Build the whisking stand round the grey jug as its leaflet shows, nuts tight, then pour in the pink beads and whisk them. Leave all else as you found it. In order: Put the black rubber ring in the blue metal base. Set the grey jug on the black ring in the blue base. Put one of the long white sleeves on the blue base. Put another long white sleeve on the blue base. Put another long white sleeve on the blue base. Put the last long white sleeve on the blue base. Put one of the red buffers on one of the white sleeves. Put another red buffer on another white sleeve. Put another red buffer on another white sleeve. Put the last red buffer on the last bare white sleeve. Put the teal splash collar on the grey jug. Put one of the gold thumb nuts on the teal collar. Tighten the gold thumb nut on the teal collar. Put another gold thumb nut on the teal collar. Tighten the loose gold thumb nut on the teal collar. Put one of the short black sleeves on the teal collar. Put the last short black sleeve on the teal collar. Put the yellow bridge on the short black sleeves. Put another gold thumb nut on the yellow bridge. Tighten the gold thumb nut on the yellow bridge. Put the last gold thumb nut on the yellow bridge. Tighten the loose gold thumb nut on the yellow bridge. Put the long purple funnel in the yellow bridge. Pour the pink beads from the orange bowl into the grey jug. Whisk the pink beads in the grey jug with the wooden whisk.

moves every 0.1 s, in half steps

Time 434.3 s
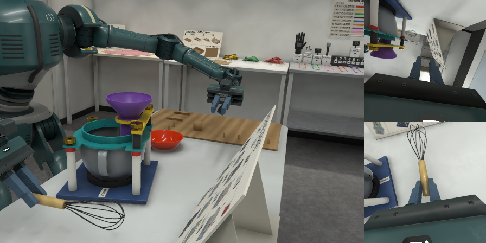C517 R431594402568572487478503402017e325528398 L528566492470526408595500469020e486529586

R506582492490484480500
R503558500496492489500
R502530501
hold
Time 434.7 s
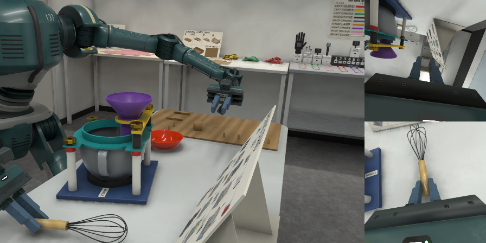C517 R432604401573567487483500401017e325536400 L528566492470526408595500469020e486529586

hold
R500500503
hold
R499504502
R500508500
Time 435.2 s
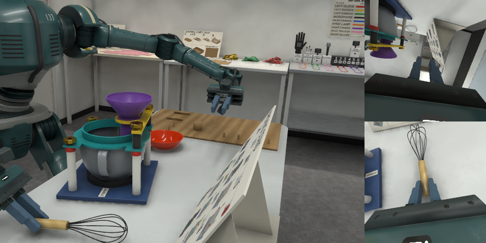C517 R432605401573567487483500401017e325536400 L528566492470526408595500469020e486529586

R500510500
R499508502
R498510503500500503500
R498512503
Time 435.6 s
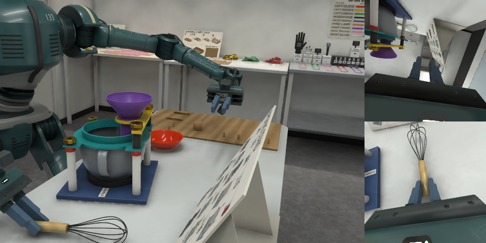C517 R432606401574566487483500401018e325537400 L528566492470526408595500469020e486529586

R500500500500500500500
R500496500500500503500
hold
hold
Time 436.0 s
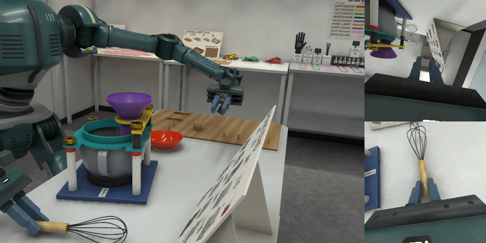C517 R432606401573567487483500401017e325537400 L528566492470526408595500469020e486529586

hold
hold
R500500500500500500515
hold
hold
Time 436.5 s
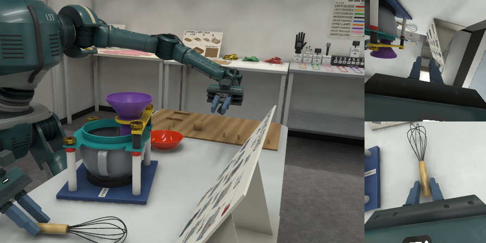C517 R432606401573567487483500401030e325537400 L528566492470526408595500469020e486529586

hold
hold
hold
R486488502
R470474503502500501500
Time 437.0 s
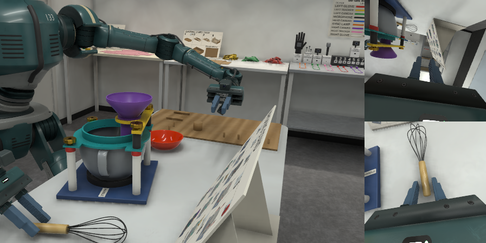C517 R432606401573567487483500401032e324536400 L528566492470526408595500469020e486529586

R449454502502500511500
R433440503502500521500
R430430497505500534500
R430426490507500545500
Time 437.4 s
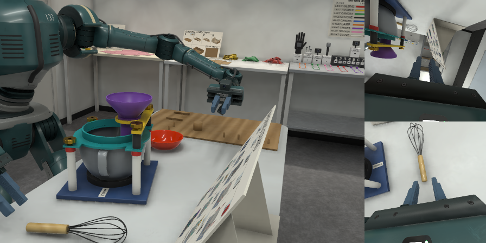C517 R418594402563577488482500402032e314526401 L528566492470525408595500469020e486529586

R434420478509500554500
R439408465511500563500
R451404451509498564500
R465408444509498559500
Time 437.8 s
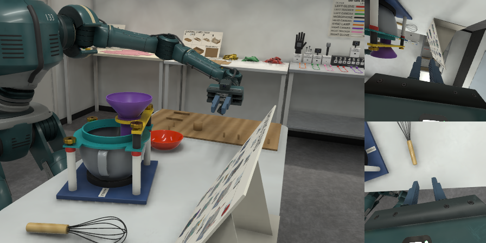C517 R406575395527596495482500402032e317518400 L528566492470526408595500469020e486529586

R477428443508500546500
R487454450506500532500
R495484464503500520500
R497512478502500511500
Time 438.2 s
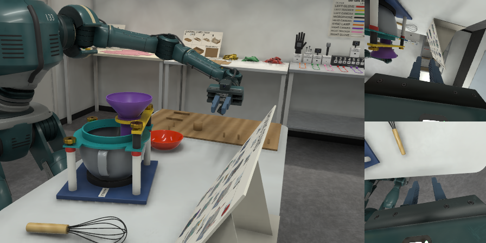C517 R402565386503600500483501401032e327515397 L528566492470526408595500469020e486529586

R498520489500500507500
hold
hold
R500500500
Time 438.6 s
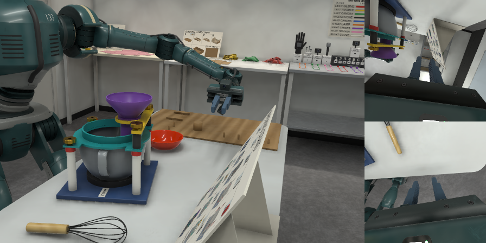C517 R402568384499600501483500401032e329515397 L528566492470526408595500469020e486529586

hold
hold
hold
hold
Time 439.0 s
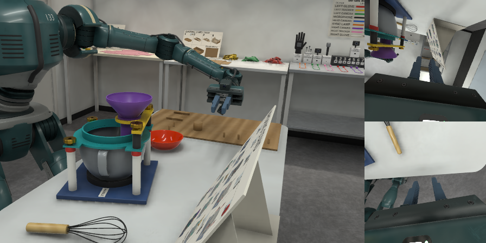C517 R402568384500600500483500401032e329516397 L528566492470526408595500469020e486529586

hold
hold
hold
hold
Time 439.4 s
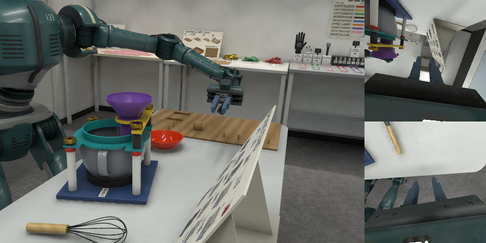C517 R402568384500600500483500401032e329516397 L528566492470526408595500469020e486529586

done
